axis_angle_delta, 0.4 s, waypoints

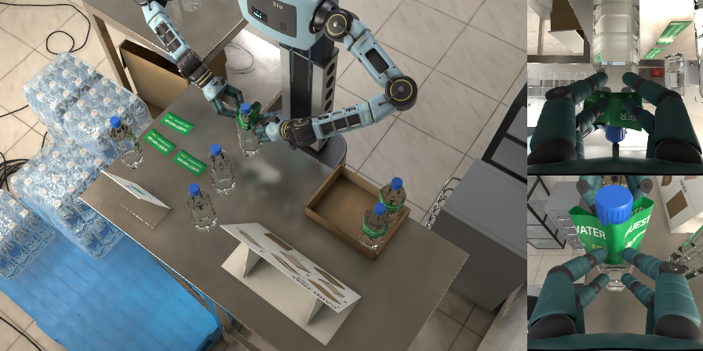R 370 34 209, 0 82 -57, 100 0 0, 16, tips 18 -17 131, 19 16 131, -19 15 131, -19 -16 131. L 369 128 199, -1 -82 -57, 100 -1 0, 16, tips 19 16 131, 19 -16 131, -19 -16 131, -19 18 131. Base. Camera 1164 836 1840, -35 -31 -88, -59 80 -5

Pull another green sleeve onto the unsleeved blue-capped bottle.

right position: 0.0 -0.7 -1.6; rotation: 0.81 -0.32 -0.49 0.2; gripper: 1.5; thumb: 0.0 0.1 0.0; index: 0.0 0.0 0.1; middle: 0.0 0.0 0.0; ring: 0.0 0.0 0.0
left position: -0.1 0.2 -1.0; rotation: 0.02 0.92 0.39 0.5; thumb: 0.0 0.0 0.0; index: 0.0 0.0 0.1; middle: 0.0 0.0 0.1; ring: 0.0 -0.4 0.0
base: 0.0 0.0 0.0
